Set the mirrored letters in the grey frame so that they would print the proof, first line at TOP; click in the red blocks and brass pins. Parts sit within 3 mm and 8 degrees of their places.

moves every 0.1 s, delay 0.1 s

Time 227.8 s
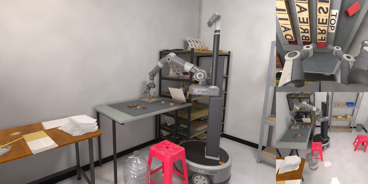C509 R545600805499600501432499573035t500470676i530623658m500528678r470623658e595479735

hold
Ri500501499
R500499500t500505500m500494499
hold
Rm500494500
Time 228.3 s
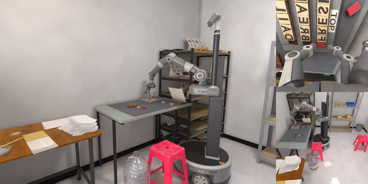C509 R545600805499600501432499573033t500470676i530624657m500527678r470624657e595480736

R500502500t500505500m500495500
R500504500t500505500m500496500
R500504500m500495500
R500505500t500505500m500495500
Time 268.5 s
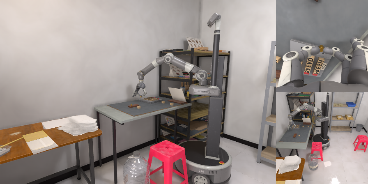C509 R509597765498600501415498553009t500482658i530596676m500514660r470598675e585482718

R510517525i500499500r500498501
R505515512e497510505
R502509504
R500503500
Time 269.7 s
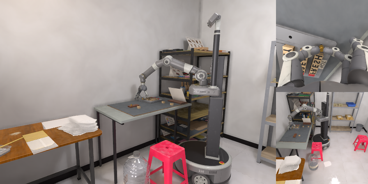C509 R513606775498600501416498554009t500482658i530594676m500514660r470595677e583487722

R501505499
R501507499
R501509499
R501511499
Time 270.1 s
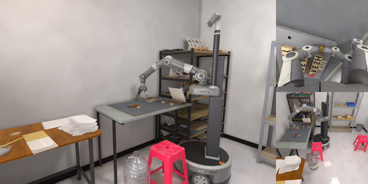C509 R513606774498600501416497554009t500482658i530594676m500514660r470595677e583488722

R501513499
R502515499
R502517499
R502519499
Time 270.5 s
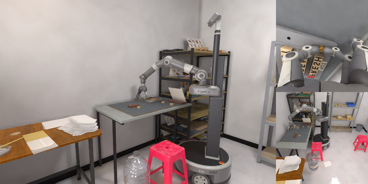C509 R513607774497600502416497554009t500482657i530594676m500514659r470595677e583489722

R502518499
R502518499
R502519499
R502518499
R501512499
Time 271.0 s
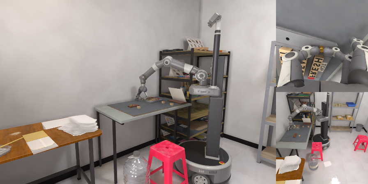C509 R513609774497600502416496554010t500481656i530594676m500514658r470595677e583489722

R501507500
R501506500
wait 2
R501503500t500508496m500487494
R501500500t500500499m500499500
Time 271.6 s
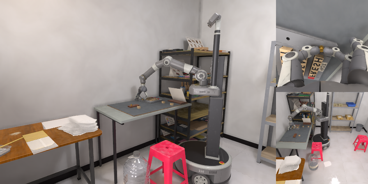C509 R513608774498600501416497554009t500481657i530594676m500514659r470595677e583489722

R500499500t500498500m500501500
Rt500497500m500503500
Rt500496500m500504500
Rt500495500i500509496m500506500r500509496
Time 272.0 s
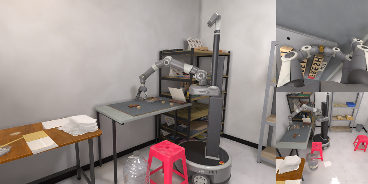C509 R513608774498600501416498554013t500479657i530594676m500516659r470595677e583489722

Ri500519490m500506500r500517491
Ri500520488m500504501r500521487
R500496500t500499501i500516489r500517488
R499491498i500513490r500513489
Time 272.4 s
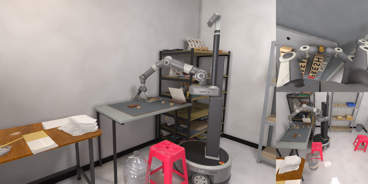C509 R513608774498600501416498554023t500475657i530612666m500522660r470613667e583489722

R495482489i500509493r500509493
R489476477i500506495
R481479463
R475487452r500501499
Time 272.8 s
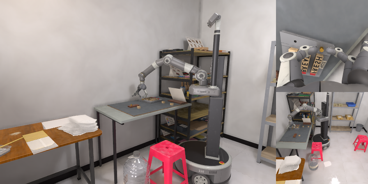C509 R510599767497600501416497554024t500475658i530623658m500522660r470624658e584485719

R472493447i500501499
R472495446
R473498447
R472500447
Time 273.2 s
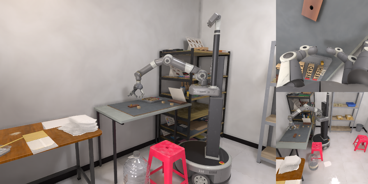C509 R497596744498600501416498554024t500475658i530624657m500522660r470624657e580485707

R472501447
R473502448
R475503452
R478506458
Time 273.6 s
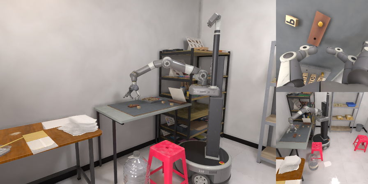C509 R484597718498600501416498554024t500475658i530625657m500522660r470625657e575495694

R484509469
R490511480
R495508491
R498505498
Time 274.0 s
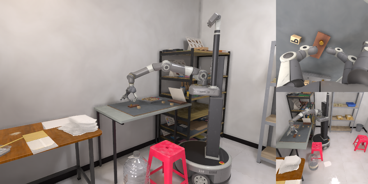C509 R479601708498600501416498554024t500475658i530625657m500522660r470625657e573501691

hold
hold
hold
R500506500t500499500m500501500
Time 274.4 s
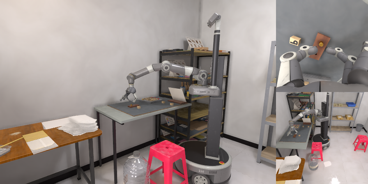C509 R478602708498600501416498554024t500475658i530625657m500522660r470625657e573503691

R499513500
R499517500
R500515500
R501512501
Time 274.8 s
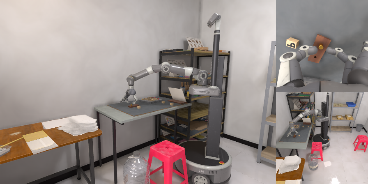C509 R478607708498600501416498554025t500474658i530625657m500523660r470625657e572506691

R500507501
R500504500
hold
hold
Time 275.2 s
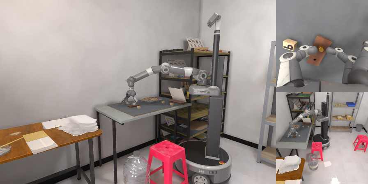C509 R478610708498600501416498554025t500474658i530625657m500523660r470625657e571508691

hold
Rt500506500m500495500
hold
Rm500495500
Rt500504500m500495500
Rm500495500
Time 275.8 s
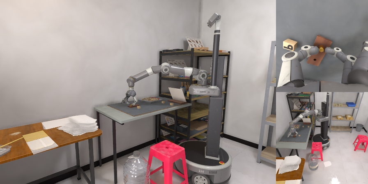C509 R478610708498600501416498554016t500479658i530625657m500518660r470625657e571508691

Rt500498500m500495500
Rt500501498m500496498
Rt500508495i500494505m500488492r500494505
Rt500514492i500493506m500480487r500493506
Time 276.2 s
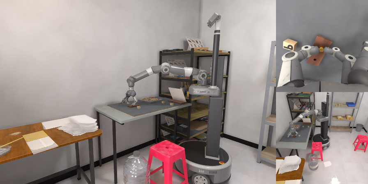C509 R478610708498600501416498554012t500479658i530624657m500514660r470624657e571508691

Rt500515491i500492506m500478486r500493506
R500497500t500515492i500492506m500477486r500492506
R500494500i500492506r500492506
R504485503500499500500t500516491i500492505r500492506
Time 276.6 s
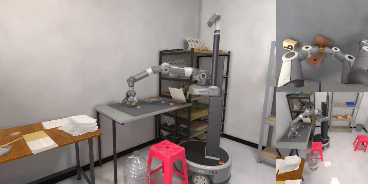C509 R478610708498600501416498554009t500481657i530616664m500514659r470617664e571507691

R510472509500497500500i500492505m500476485r500492505e507472496
R520467518500495500500t500515491i500492505r500492505e512459499
R532474529500492500500i500492505m500476484r500493504
R541483537500491499500i500492505r500493504
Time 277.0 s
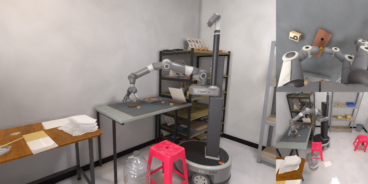C509 R483600712497600501413497550009t500482658i530606670m500514660r470606671e575496691

R545490540500490499500i500492504
R545495539500489499500
R545498540500489499500i500496502r500497501
R544501540500490499500
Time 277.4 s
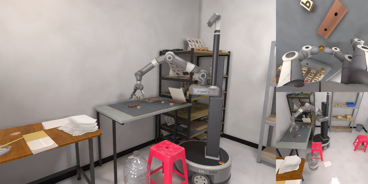C509 R502595729497600501407497536009t500482658i530597675m500514660r470600674e584476698

R544503540500490499500i500498501r500497501
R542507537500490499500r500497501
R538511534500491500500
R530513526500493500500
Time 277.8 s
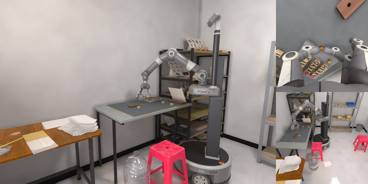C509 R522596746497600500402497520009t500482658i530595676m500514660r470596675e592467708

R519515517500496499500
R509513509
R503509503
R501504500
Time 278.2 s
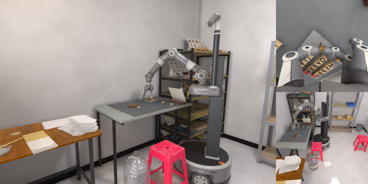C509 R531603755498600500401498513009t500482658i530594677m500514660r470595676e594467715

hold
hold
R501502500501499500500
R501505499
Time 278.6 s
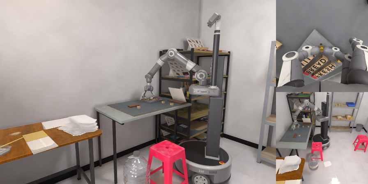C509 R531604755498600500401498513009t500482658i530594677m500514660r470595676e594468715

R501505499
R500504500
R500503500
R500504500
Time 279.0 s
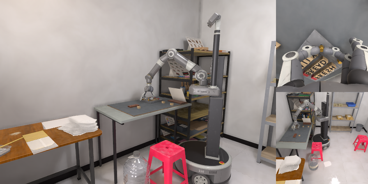C509 R531606755498600501401498512009t500482658i530594677m500514660r470595676e593468715

R500505500
R501506500
R501508500
R501510500
